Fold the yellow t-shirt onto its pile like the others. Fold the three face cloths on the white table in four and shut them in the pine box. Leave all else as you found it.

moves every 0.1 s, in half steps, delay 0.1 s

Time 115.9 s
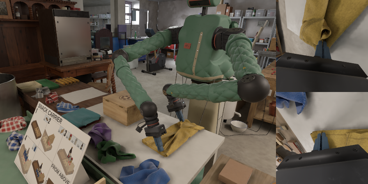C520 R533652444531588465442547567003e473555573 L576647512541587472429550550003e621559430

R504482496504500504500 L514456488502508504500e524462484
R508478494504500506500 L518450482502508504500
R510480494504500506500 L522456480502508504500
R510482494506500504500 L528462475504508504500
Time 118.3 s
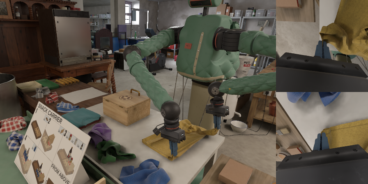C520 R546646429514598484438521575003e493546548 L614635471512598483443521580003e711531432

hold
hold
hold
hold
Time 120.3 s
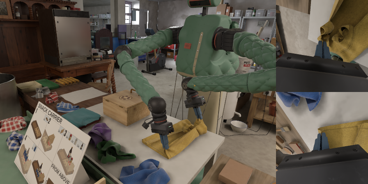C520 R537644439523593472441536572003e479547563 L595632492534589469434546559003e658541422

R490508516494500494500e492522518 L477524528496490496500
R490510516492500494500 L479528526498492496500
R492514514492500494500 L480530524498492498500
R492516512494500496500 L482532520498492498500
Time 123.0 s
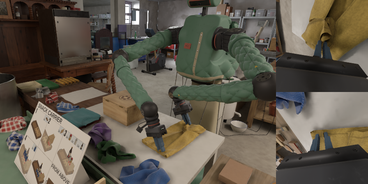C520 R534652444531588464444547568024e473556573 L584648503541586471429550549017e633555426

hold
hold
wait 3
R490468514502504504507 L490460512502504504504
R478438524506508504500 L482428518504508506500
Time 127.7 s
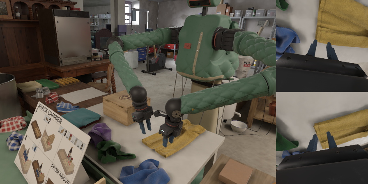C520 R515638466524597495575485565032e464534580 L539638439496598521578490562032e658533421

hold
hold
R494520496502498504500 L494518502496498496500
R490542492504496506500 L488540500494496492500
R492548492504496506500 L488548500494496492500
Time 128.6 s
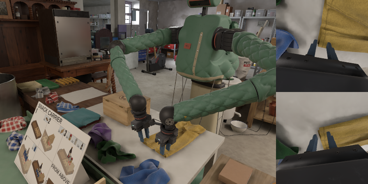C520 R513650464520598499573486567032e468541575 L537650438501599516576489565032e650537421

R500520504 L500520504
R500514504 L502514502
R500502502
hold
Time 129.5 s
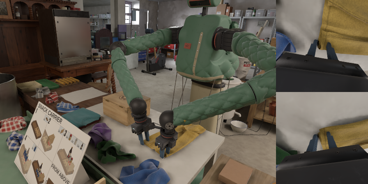C520 R513654464519598498573487567031e469542574 L537654439501599516576489564029e648539422

R500502504500500500497 L500498502500498500497
R502502504500500500497
L500498504498500500497
R504500504500500498497
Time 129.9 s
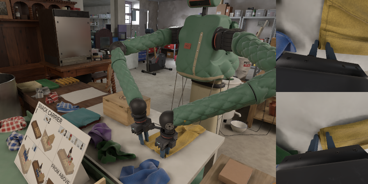C520 R513654464519598498573487567026e469542574 L537654438501599516575489565023e648539422

L500498504500500500497
R502500504500500500497
L500498502500500500497
R502500504500500500497
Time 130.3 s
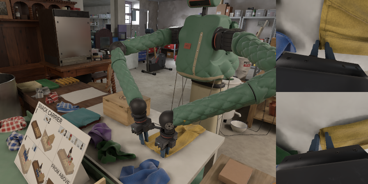C520 R513654464519598498573487567021e469542574 L536654439501599516575489565018e648539422

L500498502500500500497
R502500502500500498497
L502498502500500500497
R500500502500500500497
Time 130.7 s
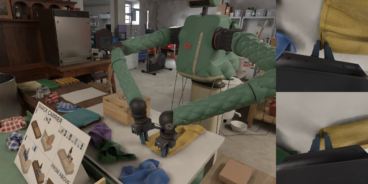C520 R513654464520598498573486567016e469542574 L536654439501599516575488565013e648539422

L500498504498500500497
R500500502500500500497
L500498502500500500497
R500500502498500500497
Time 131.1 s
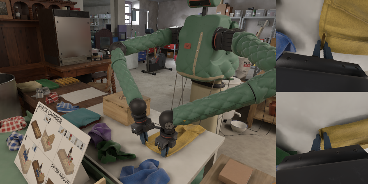C520 R513654464520598499573486567012e469543574 L537654439501599516575489565008e648539422

L500498502500500500497
hold
R500500504500500502500
R500500504500500502497
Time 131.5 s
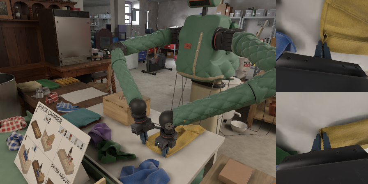C520 R513654464520598498573486567010e469543574 L536654439501599516575488565004e648539422

hold
L502500502500500500507
hold
R500502502500500500497
L500498504
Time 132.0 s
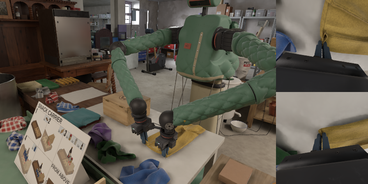C520 R513654464520598499573486567004e469542574 L537654439501599517575488565004e648540422

hold
hold
L500498502500500502490
hold
hold
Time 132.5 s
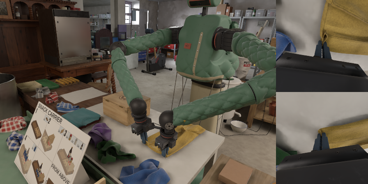C520 R514654464520598499573486567004e469542573 L536654439501599516575489565004e648540422

hold
hold
hold
R496486500 L498484502
R494470498 L496468498
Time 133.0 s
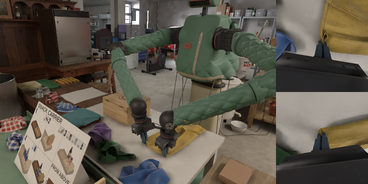C520 R513654464520598499573486567004e469542573 L536654439500599517575489565004e648540422

R492462494 L492460494
R490462494 L490460494
R486464490 L486464492
R482464488 L484466488
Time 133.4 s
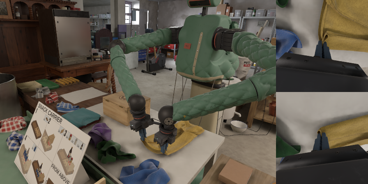C520 R511647462520598499573486567004e468539574 L534646437500599517575489565004e649537421

R482466486 L482466486
R482470486 L482470486
R490482494 L490480494e474494501
R498492502 Le478502502
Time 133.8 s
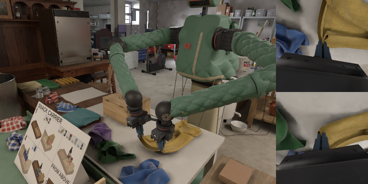C520 R507641459520598499573486567004e468536573 L530640433500599517575489565004e647535421

hold
hold
hold
hold
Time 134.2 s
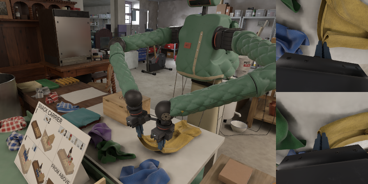C520 R507640459520598499573486567004e468535573 L530640434500599517575489565004e647534421

L500496502
hold
R492492496 L492490494
R478482486 L478480480
R466474479 L467474473
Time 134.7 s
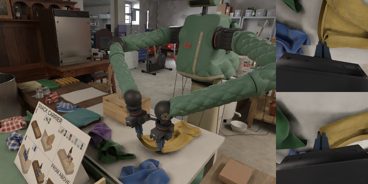C520 R506639458520598499573486567004e469535573 L529639432500599517575489565004e646534421

R462472477 L465472473
R474464485 L476466478498500500500
R494454498 L494454494e484488500
R508446508 L508444508e494480498
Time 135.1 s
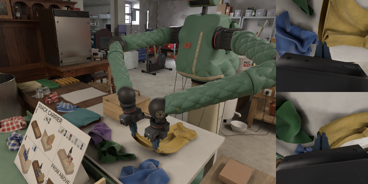C520 R499633453520598499573486567004e469534572 L523633426500599516575489565004e642533421

R512440512 L512440512
R514446516498500500500 L514446514
R518454518496500502500 L516454518498500500500
R524460522496502504500e498474502 L522460522496502502500
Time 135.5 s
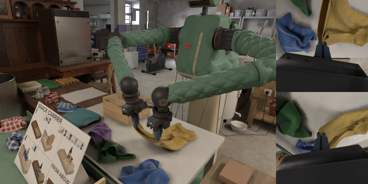C520 R502622456519598497573487567004e467527575 L526621428500599516575490565004e646527421

R529462525496502504500 L531462525494500506500
R533464529494502504500 L535464529494500506500
R535468531494502506500 L535466529494500506500
R533464531494504506500 L531464529494500506500
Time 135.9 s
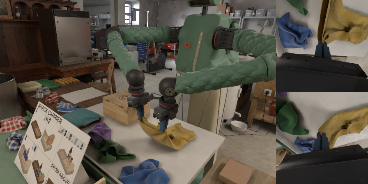C520 R508614461515599493575493566004e464518579 L532614434496599511576496565004e655523420

R531466529494504506500 L531466529494500504500
R524474524496502504500 L522474524494500504500
R512486512 L510486512
hold
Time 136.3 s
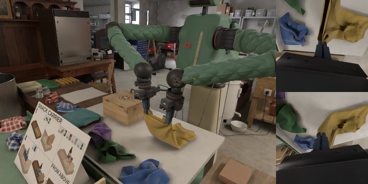C520 R514609466511599490576498565004e462511582 L538608439492599507576502565004e664521420

hold
hold
hold
hold
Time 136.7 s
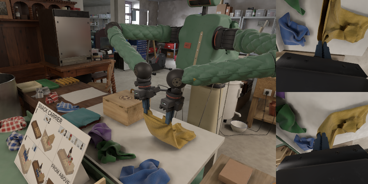C520 R514609465512599490576498565004e462511582 L537608438492599507576501565004e664521420

R504494506 L502494504
L502494504
hold
hold
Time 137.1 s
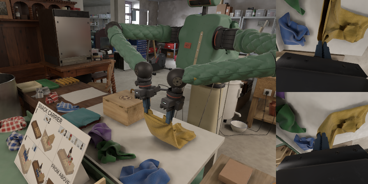C520 R515608466511599490576498565004e462511582 L538608439492599507576502565004e664521420

hold
R518496520496502502500 L516496518498502502500e500500500
R535496535494502504500 L533496533498502504500e520500500
R543494541496502504500e500494502 L541494541496500506500e528506501
R541494539496502504500e502494498 L541496541496500506500e526508501
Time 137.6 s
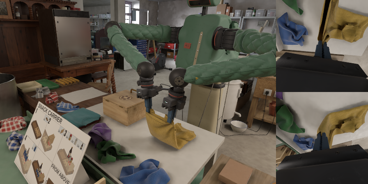C520 R518609469510599487577500564004e461509584 L541608442491599506576503565004e668520421

R541496537496502504500e502492498 L539496539496502504500e524504502
R539502537496502504500e502500496 L535500537496502504500e522506502
R537506537496502504500e502500496 L535506537496500506500e524508504
R537510537494502504500e502502496 L537512537496500506500
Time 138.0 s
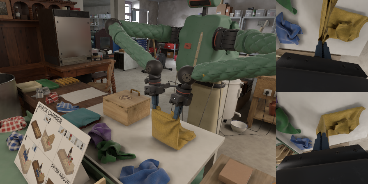C520 R527608477506599484578505563004e461506585 L550608450487599503576508564004e676521422

R537514535494502506500e502504494 L539514537494498506500
R537514535494502506500e506506488 L537512537492498506500
R539514537492502506500 L537514537492500506500
R539514537492500506500 L537514537494500506500
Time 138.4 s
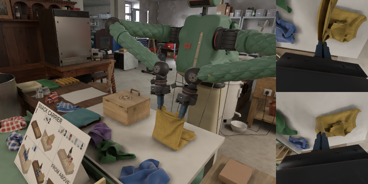C520 R535612485502598480578511561004e462504585 L558611457482598498575515564004e684522423

R537514537494500506500 L539514537494498506500
R537516535494502506500 L537516535494498506500
R533524531492502506500e508520482 L533524531492500506500
R531534529492502506500 L529534529492500506500
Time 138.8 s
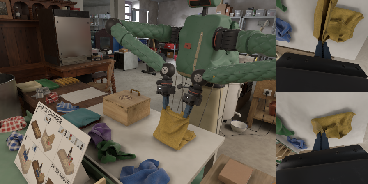C520 R544615492498597475578518560004e462506583 L566615465477597494574521564004e691525425

R527538527494502506500 L527536527492498506500
R527536527494502506500 L527536527494498506500
R527534525492502506500 L527536527494500506500
R529536529492500506500e514540478 L529536527492500506500
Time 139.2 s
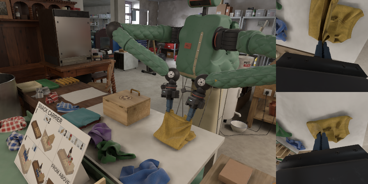C520 R550624498493595470578524558004e464512580 L572623470473596488572528563004e694529426

R529536527492500508500e512538478 L529534527492498506500
R527538527494502508500e514544478 L527536527492498506500e502518500
R525540526494502506500e512548482 L525538526492498506500e494508496
R522540524492502506500e512548484 L522536524494500506500e500518502
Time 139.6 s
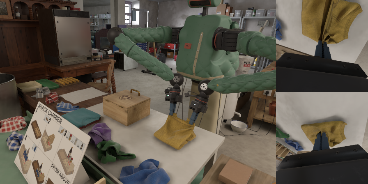C520 R556632503487593465577531556004e466521576 L578632476469593483570535562004e696534427

R520542524492502506500e514550484 L522538524494500506500
R522542522494500506500e514548484 L522538522494498506500
R520544520e514550488 L520542520
R516544518e512546492 L516542518498500502500
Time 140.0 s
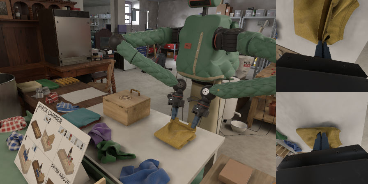C520 R560642508483590461576537553004e469531572 L583641480465591479568541561004e696539428

R510528512e508526494 L508526512
L502508506
hold
hold
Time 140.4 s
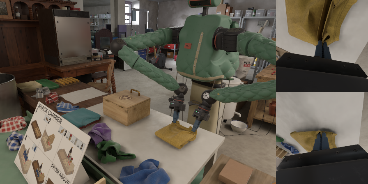C520 R563648510483590460576538553004e470537571 L585647482464591478568542561004e695542428

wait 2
R500500502 L500498502
R498500500 L498498500
hold
L500498502
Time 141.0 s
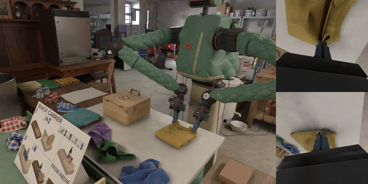C520 R563649509483590461576538553004e470537571 L585647482464591478568542561004e695542428

hold
hold
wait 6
R508502510 L508502510
R514506516 L514506516
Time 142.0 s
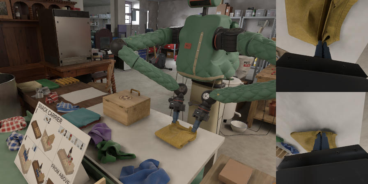C520 R563649509483590461576538553004e470537571 L585647482464591478568542561004e695542428

R512506512 L510504512
hold
R500498502
hold
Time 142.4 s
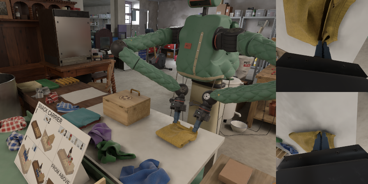C520 R565650511483590461576538553004e471540571 L587649484464591478568542561004e696543428

R500496502500502500527 L502498502500500500526
hold
hold
L500496504
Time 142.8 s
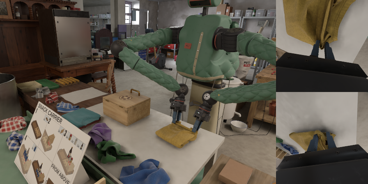C520 R565650511483590461576537553031e471540571 L587649484464591478568542561028e696543428

hold
hold
hold
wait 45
R508478510502498496514 L508478512502500496514
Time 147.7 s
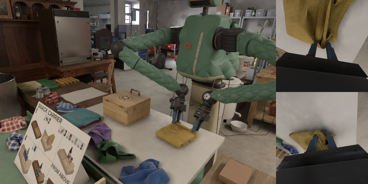C520 R565650511483590461576538553031e471540571 L587649484464591478568542561030e696543428

R516456516508498492500e496466500 L514460520508502492500
R518448512516496486500e494448500 L508452522514502484500
R516452500520496482500 L502456520518502480500
R506470498514498488500 L498474514512502486500
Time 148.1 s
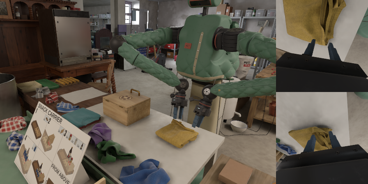C520 R568642513491594468578527557045e470533571 L588641487472595485571531563044e697539428

L498490506504502494500
hold
R502498502
hold
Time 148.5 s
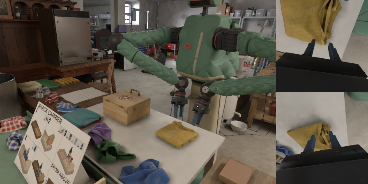C520 R568639512494596472578522558045e469529572 L588639488476596489573525563044e696537427

hold
hold
R500514502500500500513 L502514504500500500514
R500532502 L504530506
R500536502 L504536506
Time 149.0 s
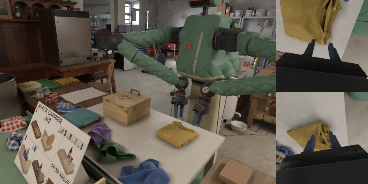C520 R568641512494596472578522558050e469530572 L589640488476596489573525563044e695538427

R498530502e504522498 L504532506
R500528502e504518496 L504528506
R502526504e502518498 L502526504
R500524504e502520500 L500524502
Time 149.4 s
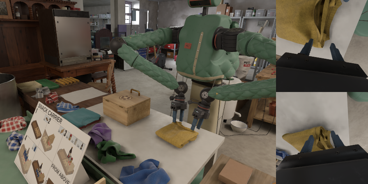C520 R568648512494596472578522559058e470536571 L589648489476596489573525563058e693542427

R500522502e504518498 L500522502
R500514502 L500514504
hold
hold
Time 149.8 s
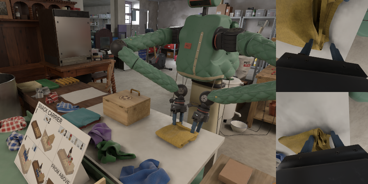C520 R568653512494596472578521559057e470539571 L589652489476597489573525563057e692543427

hold
R500504502498500500500
hold
R500504502498500500497 L500502502500500502497
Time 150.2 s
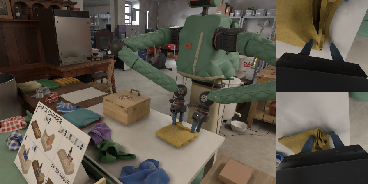C520 R568653512495596472578521559057e470539571 L589652489477597489574525563057e691543427

hold
hold
R498502500498500502497 L498502500498500500497
hold
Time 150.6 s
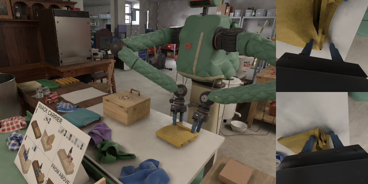C520 R568653512496596472578520559052e470539572 L590653489477597490574525563051e692543427

R496502500498500502497 L498500502498500502497
hold
R498502500498500502497 L498500502500500502497
hold
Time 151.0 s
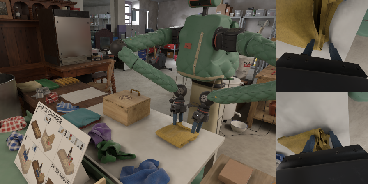C520 R568653512496596472578520559047e470539572 L590653489477597489574525563045e691544427

R498500500498500502497 L498500502500500502497
hold
R500500500500500502497 L500498502498500500497
hold
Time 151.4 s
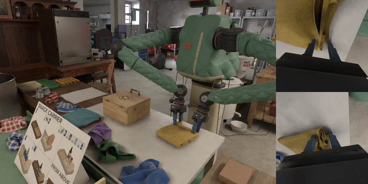C520 R568653512495596472578521559041e470539572 L589653489476597490574525563039e692544427

R500500502498500502497 L500498504500500500497
hold
R502500502498500500497 L500498502500500502497
hold
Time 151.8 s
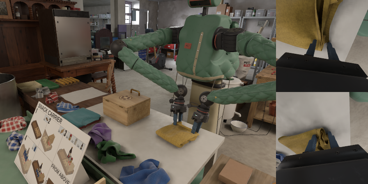C520 R568653512494596472578522559035e470539571 L589653489476597489574525563033e691544427

R502498502500500500497 L502498504500500500497
hold
R500498502500500500497 L500498502500500500497
hold
